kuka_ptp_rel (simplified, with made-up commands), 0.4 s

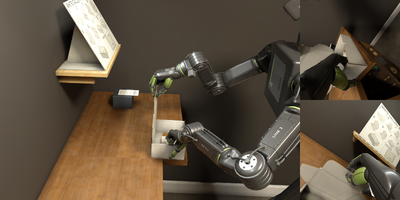R joints 51 14 -44 109 6 -94 45, 564 -53 1059, 34 0 -94, 94 3 34, 0, tips 15 39 124, 24 53 125, 6 53 125, -9 40 61, -20 39 55. L joints 44 37 -69 101 56 -39 -40, 480 39 834, 45 -5 -89, -3 100 -7, 36, tips 15 -21 125, 23 -71 125, 6 -72 126, -10 -40 65, -22 -39 60. Torso joints 458. Base. Camera 462 1174 1593, 9 -90 -42, -99 -11 3

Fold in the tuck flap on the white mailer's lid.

R: PTP_REL {A1 -9.15, A2 5.15, A3 -6.68, A4 10.08, A5 -19.27, A6 10.16, A7 7.29}
R: SET_ring({ring_x -0.8, ring_y 0.8, ring_z -2.6})
R: SET_little({little_x -0.9, little_y 1.1, little_z -2.7})
L: GRIP(36.5)
L: SET_ring({ring_x 0.0, ring_y -1.0, ring_z 1.3})
